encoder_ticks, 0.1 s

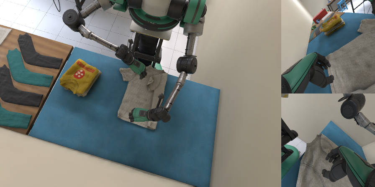R joints 71 48 -81 125 78 -54 -14, 346 -2 74, 0 1 -100, 6 100 1, 32, tips 15 23 124, 21 70 125, 4 70 125, -13 71 122, -28 72 109. L joints 68 10 -36 45 73 -84 -71, 622 67 72, 1 -4 -100, -4 100 -4, 28, tips 15 -25 124, 21 -68 125, 4 -68 125, -13 -68 121, -28 -71 109. Torso joints 245. Base. Camera 854 52 1031, -36 0 -93, -25 96 9
2860,2593,1124,3466,2941,1428,1885,32,15,23,124,21,70,125,4,70,125,-13,71,122,-28,72,109,2822,2165,1641,2562,2879,1095,1245,28,15,-25,124,21,-68,125,4,-68,125,-13,-68,121,-28,-71,109,245,0,0,2048

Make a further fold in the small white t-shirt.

2876,2608,1143,3483,2969,1410,1885,32,15,24,124,21,70,125,4,70,125,-13,71,122,-28,72,109,2835,2167,1637,2575,2891,1083,1267,28,15,-25,124,21,-68,125,4,-67,125,-13,-68,121,-28,-71,109,245,0,0,2048
